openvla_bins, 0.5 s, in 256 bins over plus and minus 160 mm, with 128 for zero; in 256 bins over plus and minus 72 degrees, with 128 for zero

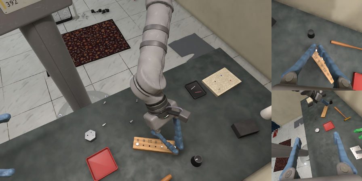R -320 133 469, 71 3 70, 32 88 -37, 124. L 132 185 618, 40 83 40, -78 53 -32, 6. Camera 667, -4 -57 -82

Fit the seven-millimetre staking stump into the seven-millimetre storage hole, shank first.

128 128 128 128 128 128 255 128 129 129 128 128 128 14
